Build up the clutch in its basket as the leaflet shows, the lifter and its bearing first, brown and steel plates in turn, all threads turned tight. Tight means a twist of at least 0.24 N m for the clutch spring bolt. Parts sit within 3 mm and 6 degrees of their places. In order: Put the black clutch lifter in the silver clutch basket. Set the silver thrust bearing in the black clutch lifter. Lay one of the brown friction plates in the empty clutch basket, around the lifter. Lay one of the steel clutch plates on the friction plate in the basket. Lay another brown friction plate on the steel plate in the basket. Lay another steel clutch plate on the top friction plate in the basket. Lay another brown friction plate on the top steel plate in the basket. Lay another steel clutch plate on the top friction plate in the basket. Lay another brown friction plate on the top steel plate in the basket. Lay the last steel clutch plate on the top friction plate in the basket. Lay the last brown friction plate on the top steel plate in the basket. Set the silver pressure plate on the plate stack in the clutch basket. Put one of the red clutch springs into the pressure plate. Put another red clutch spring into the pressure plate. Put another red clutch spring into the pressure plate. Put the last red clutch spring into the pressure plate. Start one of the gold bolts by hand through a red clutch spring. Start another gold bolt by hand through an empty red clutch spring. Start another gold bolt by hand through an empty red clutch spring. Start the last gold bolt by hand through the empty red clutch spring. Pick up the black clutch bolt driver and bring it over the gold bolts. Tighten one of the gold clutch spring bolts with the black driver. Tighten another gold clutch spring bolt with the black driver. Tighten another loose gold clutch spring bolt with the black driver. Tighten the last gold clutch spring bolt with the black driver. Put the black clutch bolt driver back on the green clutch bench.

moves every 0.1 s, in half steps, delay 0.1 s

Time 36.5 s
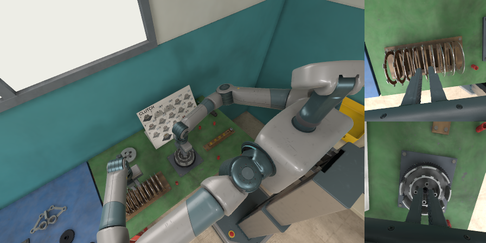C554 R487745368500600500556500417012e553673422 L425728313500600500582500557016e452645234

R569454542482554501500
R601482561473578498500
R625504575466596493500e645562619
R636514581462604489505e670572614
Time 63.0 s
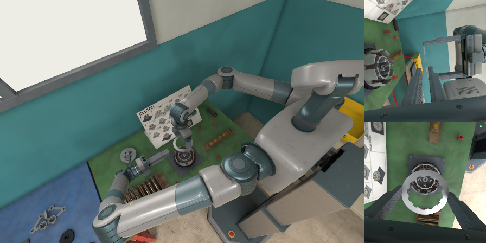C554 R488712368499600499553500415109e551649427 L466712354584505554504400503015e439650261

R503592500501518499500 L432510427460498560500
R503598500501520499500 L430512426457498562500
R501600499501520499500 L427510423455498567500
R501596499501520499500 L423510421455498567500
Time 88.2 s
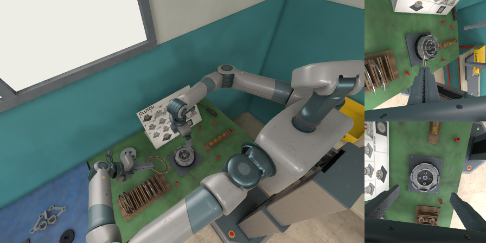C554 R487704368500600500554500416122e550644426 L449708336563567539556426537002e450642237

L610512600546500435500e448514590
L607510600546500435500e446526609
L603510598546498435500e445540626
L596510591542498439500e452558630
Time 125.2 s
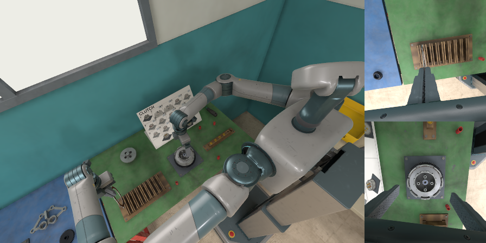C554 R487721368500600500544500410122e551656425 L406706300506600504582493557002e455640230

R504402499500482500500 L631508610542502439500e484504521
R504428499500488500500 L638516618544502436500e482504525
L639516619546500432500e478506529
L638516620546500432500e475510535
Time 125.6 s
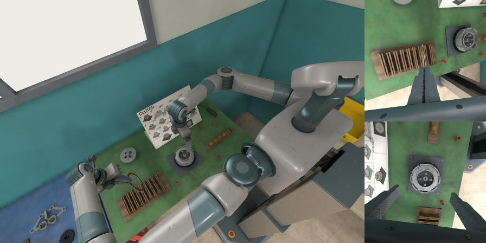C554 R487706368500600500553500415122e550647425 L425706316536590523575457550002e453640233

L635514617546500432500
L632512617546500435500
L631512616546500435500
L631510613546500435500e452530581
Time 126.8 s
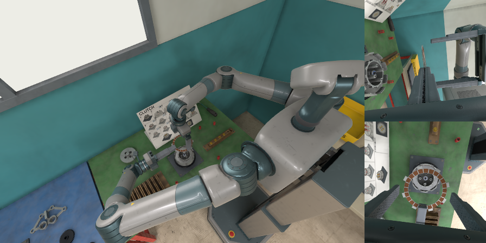C554 R487705368500600500553500415122e550646425 L477711362585500553500400500002e438655263

hold
R504518502500500503500
R504534502500502503500
R506542500
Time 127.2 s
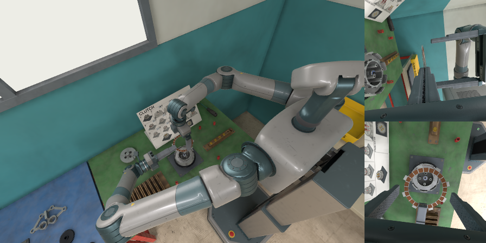C554 R487705368500600500553500415122e550646425 L478711362584500554500400500002e439655263

R503534500
R503522500
hold
R503502500
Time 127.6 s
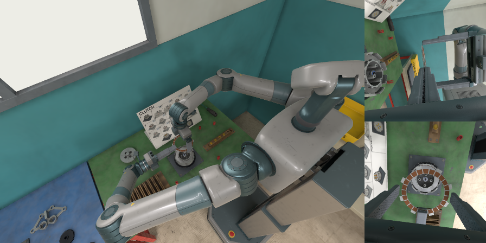C554 R487711368499600500553500415122e550650426 L478711362584500554500400500002e438655263

hold
hold
R504498499500500500460
R504498499500500500460
R503498500500500500460
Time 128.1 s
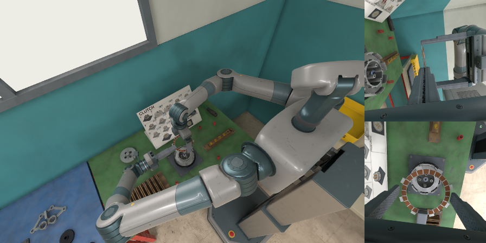C554 R487712368499600500553500415114e550651426 L477711362584500554500400500002e439655263

R503498500500500500490
R503496500500500500490
R503496500500500500490
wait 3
R503498500
hold
hold
L504498499500500500514
hold
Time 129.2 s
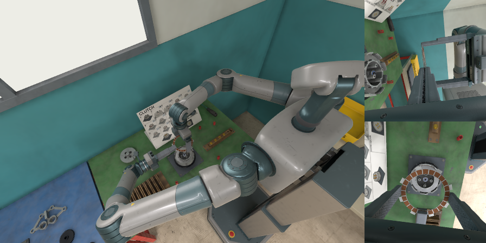C554 R487712368499600500553500415114e550651426 L477711362584500554500400500002e439655263

hold
L503498500
L489498491
L467498476
L443498460
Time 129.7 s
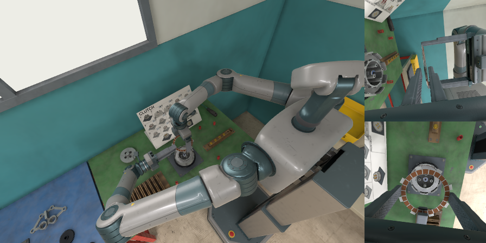C554 R487712368499600500553500415114e550651426 L477711362584500554500400500016e439655263

L431498453
R503514497 L438498457
R503546497500498500500
R503576500500496500500e502542493 L485496487
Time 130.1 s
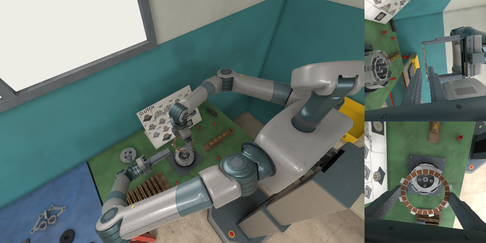C554 R487712368499600500553500415114e550651426 L467711355584500554500400500016e439655261

R503594500e503550492
R503598500500496500500
R503600497500496500500
R501598499
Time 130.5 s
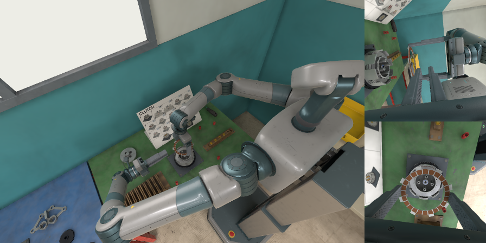C554 R487725368500600500554500416114e551658425 L465711354584500554500400500016e439655261

R501590499500496500500
R503578500
R503562500
R504546499
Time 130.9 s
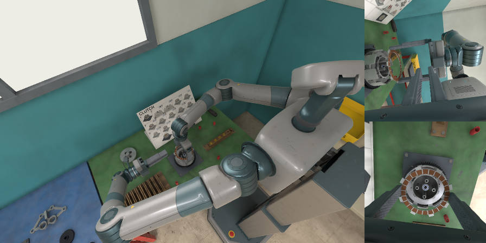C554 R487740368500600500556500417114e552666423 L465711354584500554500400500016e439655261

R503530500
R501516499
R503506500
hold
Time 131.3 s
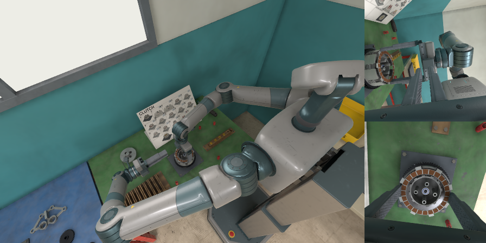C554 R487747368500600500556500417114e552670422 L465711354584500554500400500016e439655261

hold
hold
hold
R503498497
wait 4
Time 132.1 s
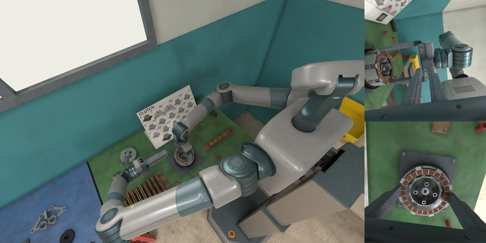C554 R487747368500600500556500417114e552671422 L465711354584500554500400500016e439655261

hold
hold
R503498500500500500510
R503498500500500500508
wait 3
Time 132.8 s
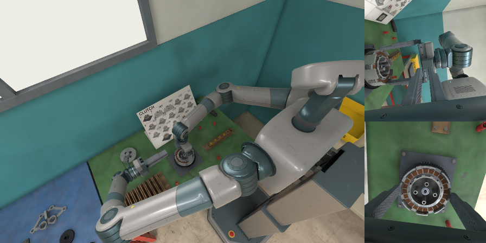C554 R487747368500600500556500417122e552671422 L465711354584500554500400500016e439655261

hold
R515474505 L490488504496500507500
R534452512 L474482511488498514504
R567440530e529464560 L443500524474494527500
R598444546e553468582 L417530534462490538505e490472512
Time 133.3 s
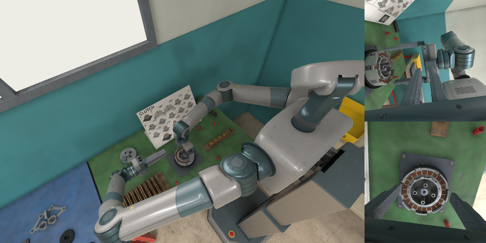C554 R489743369500600500556500417122e553669423 L462710355584505554504400503020e439654260

R618452556 L397556542455486548500e486474529
R628456561 L385568544450486552503e483476543
R632456562 L381572543449484554500e480474555
R633456559 L378572540449484554503
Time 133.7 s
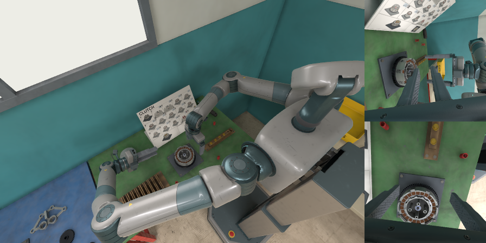C554 R507736377499600500556500417122e563665438 L446718361575538554527408528026e438649263

R633456559 L377572539450486555500
R634458561 L376570537450486555500
R632458562 L376568537449486556500
R632458562 L374566536449486556505
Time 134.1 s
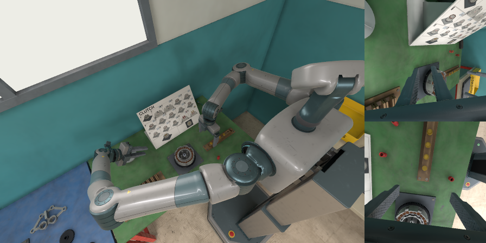C554 R527729386499600500556500417122e579661451 L427730368555571544548430553029e435645274

R632458562 L373564534449486556500e483472628
R627458559 L372562533449486556503
R593470541e581480537 L373560531449486556500e497494648
R556482522e547486521 L377560530449486554500e508510654
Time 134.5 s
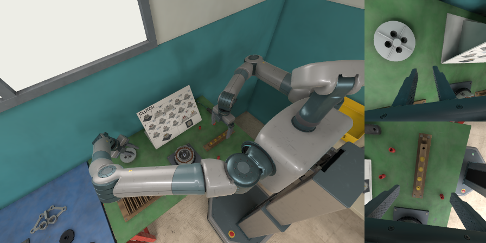C554 R548722396499600500556500417122e597657462 L407741374528593524559464572037e432641292

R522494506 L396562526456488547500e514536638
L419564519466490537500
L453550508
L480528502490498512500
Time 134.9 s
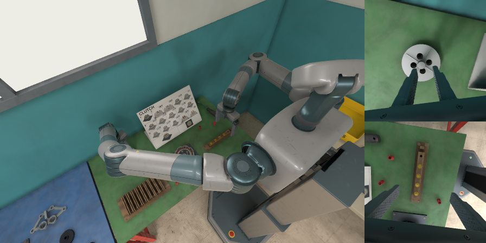C554 R552721397500600500556500417122e603655465 L390751378504600503559495580037e434644313

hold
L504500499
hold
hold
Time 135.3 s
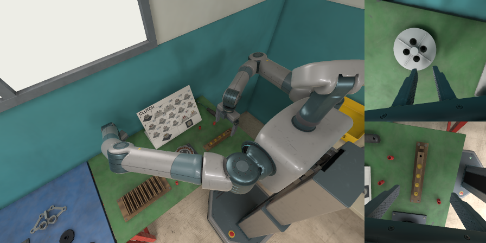C554 R552721397500600500556500417122e603655465 L388753378500600500559500581037e435647317

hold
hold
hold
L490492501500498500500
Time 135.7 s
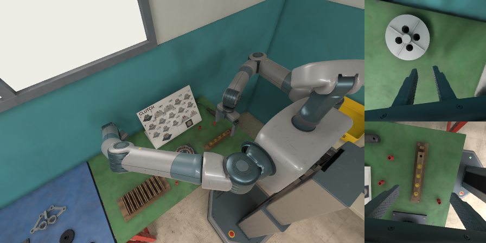C554 R552721397500600500556500417122e603655465 L388753379500600500559500581037e435647318

L477490505
L466486507
L462486509
L462486509
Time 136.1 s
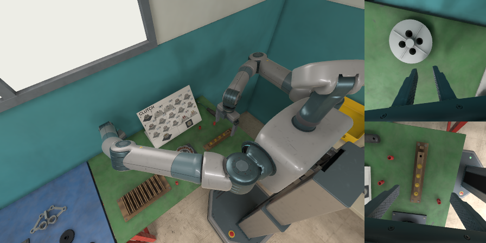C554 R552721397500600500556500417122e603655465 L384752379500600500559500581037e435648320

L463488507500498503500
L467494506
L472502505
L477508505500498500500
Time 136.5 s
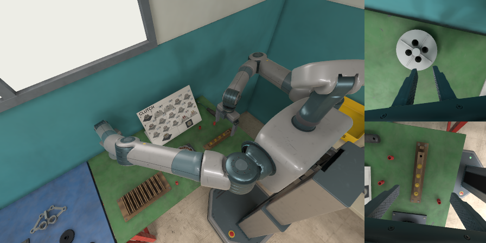C554 R552721397500600500556500417122e603655465 L378751381500600500558500581037e438652327

L483510505
L491508503
L499504501
L503498497
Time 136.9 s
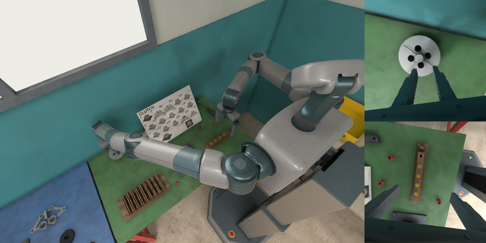C554 R552721397500600500556500417122e603655465 L374753382501600500557499582037e442659336

hold
hold
hold
hold
L491498503507500513500
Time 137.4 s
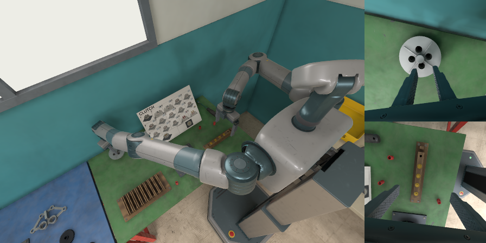C554 R552721397500600500556500417122e603655465 L374753382500600500557500582037e443661338

L479500506513500523500
L466502507520500530500
L466504510523500530500
L471508510519500526500
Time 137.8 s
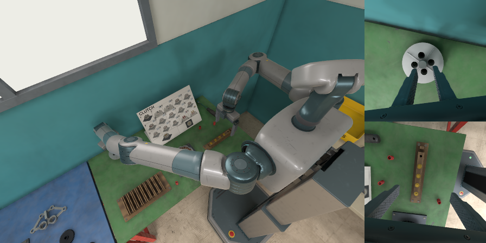C554 R552721397500600500556500417122e603655465 L370754383489599507557501582037e439656329

L480512511515500519500
L490520507
L497526503
L501520499503500503500
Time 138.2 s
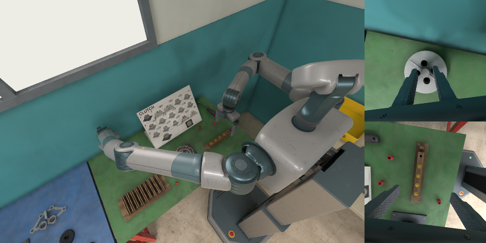C554 R552721397500600500556500417122e603655465 L366757385479597514557500582037e437654322

hold
hold
L504498499500500500463
hold
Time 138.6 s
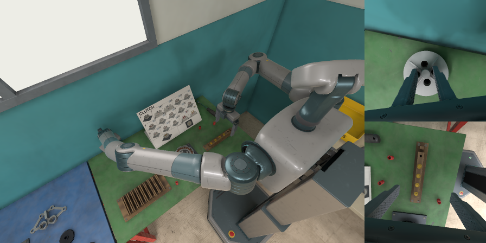C554 R552721397500600500556500417122e603655465 L365759385479597515557500582037e437656322

hold
hold
hold
hold
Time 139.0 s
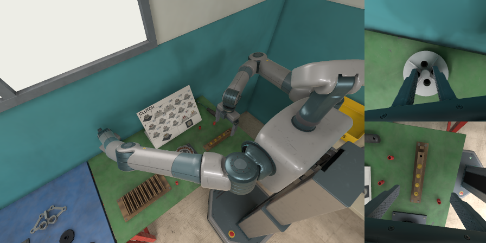C554 R552721397500600500556500417122e603655465 L365760385479597515557500582034e437657323

hold
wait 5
L506494497
L506492497
hold
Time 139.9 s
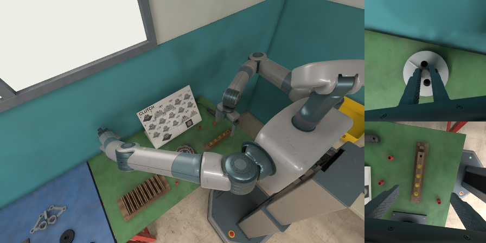C554 R552721397500600500556500417122e603655465 L366760385479597515557500582021e437657323

hold
hold
L511464498
L521436496
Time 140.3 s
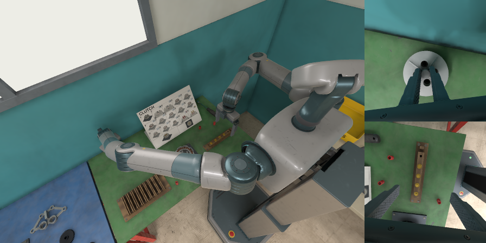C554 R552721397500600500556500417122e603655465 L366759385479597515557500582021e437656323

L551422493
L582426488e481426424
L614436484e483440409
L632436483e489452403
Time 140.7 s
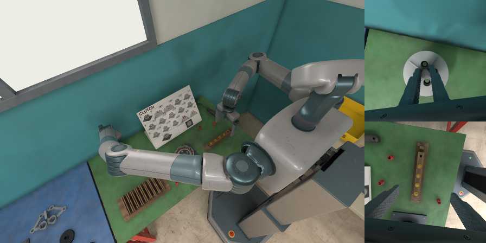C554 R552721397500600500556500417122e603655465 L373749384478597515557500582021e434646314

L645434482e494454409
L652430484e498454422
L656432482499502499500e502454435
L658436481499506499500
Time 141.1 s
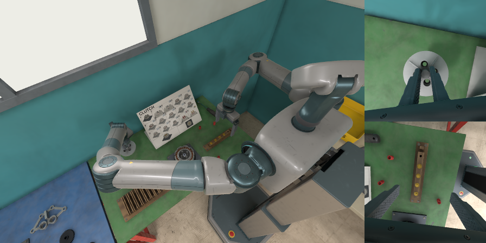C554 R552721397500600500556500417122e603655465 L395739381478596515557500582021e432637298

L658444481496516498500
L658454481493532496500e503494462
L658464481489552494500
L659474480488570493500
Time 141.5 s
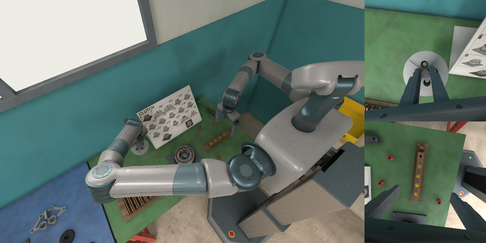C554 R552721397500600500556500417122e603655465 L419731378480597515565502576021e433632289

L660484481488590493500
L663492481489610491500
L665502483489626491500e498498504
L666508481493636490500e498498513
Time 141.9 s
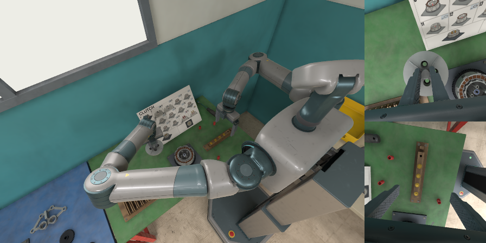C554 R552721397500600500556500417122e603655465 L444728374491598516593503536021e433632286

L666510481499642490500e498498521
L666510481505644490500e496504523
L660512481510638490500e496508528
L648516482514628492500e497514535
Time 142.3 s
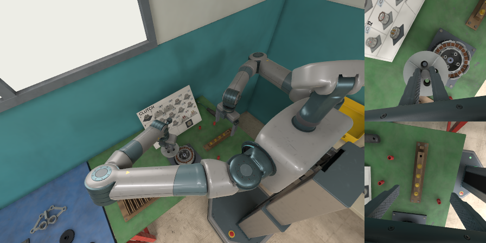C554 R552721397500600500556500417122e603655465 L470730371508598516592499461021e433632288

L618522485514602492500e497514535
L581532490510570493500
L547534494506538495500
hold
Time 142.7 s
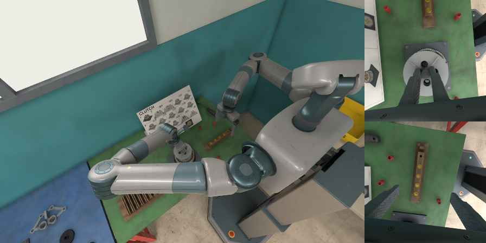C554 R552721397500600500556500417122e603655465 L487734369520597515559500420021e433634292

hold
hold
hold
hold
hold
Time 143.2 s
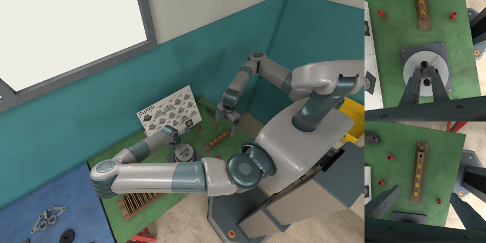C554 R552721397500600500556500417122e603655465 L489737368522596515556500417021e432636294

L501498499
L500500500
hold
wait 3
L504500499
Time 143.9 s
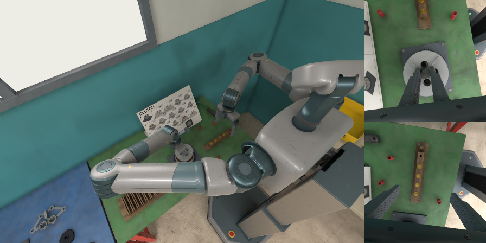C554 R552721397500600500556500417122e603655465 L488737369522596515556500417021e432636294

L503502497
L501504499
L501504499
L503504500
L503504500
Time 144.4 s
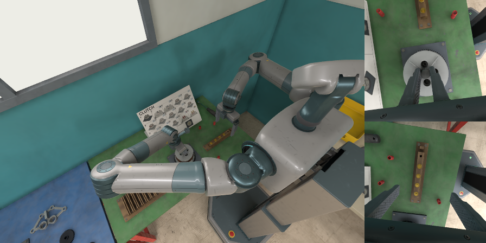C554 R552721397500600500556500417122e603655465 L488738368522596514556500417021e432636294

L503506500
L503510500
L503512500
L503512500e499516501
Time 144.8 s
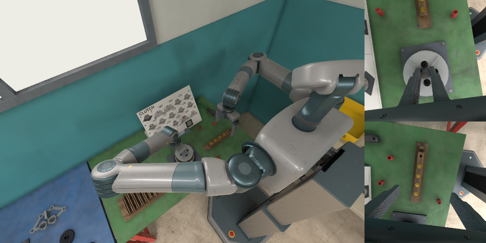C554 R552721397500600500556500417122e603655465 L488739368522596514556500417021e432637294

L503512500e499522499
L503512497e502526496
L503512497e501524499
L501512499e501516504
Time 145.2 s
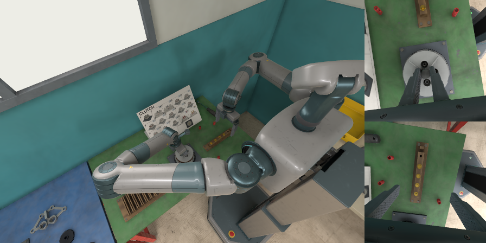C554 R552721397500600500556500417122e603655465 L488742369522596514556500417021e432640294

L503496500e500502503
Le500498506
hold
L503496500
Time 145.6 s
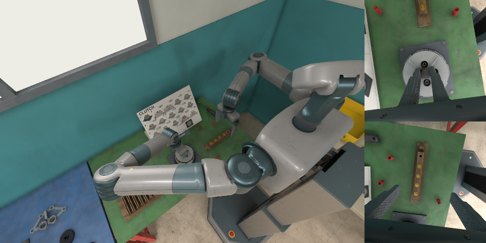C554 R552721397500600500556500417122e603655465 L488742368522596515556500417021e432641294

hold
hold
hold
L503500500
